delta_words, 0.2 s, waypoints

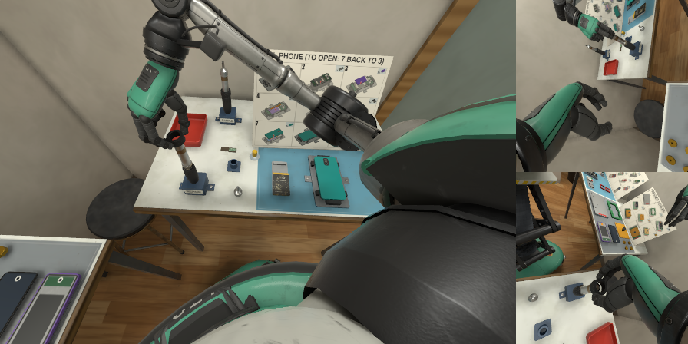R -162 290 282, 7 99 7, -66 10 -74, 28, tips 15 24 124, 24 67 125, 7 67 126, -10 42 56, -22 42 51. L -483 194 114, -30 91 30, -70 1 -71, 32, tips 15 -23 124, 24 -70 125, 6 -71 125, -10 -40 66, -21 -39 59. Base. Head -32 51. Camera 1310, 4 83 56, 100 -5 0

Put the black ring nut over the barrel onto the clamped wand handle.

R left 1 down 5 near 2 tipaway 5 tipright 4 close 15t501511498i500496499m500493498r500499500l501499500 L right 0 open 1t500500500i500499500m500500500r500499499l500500500
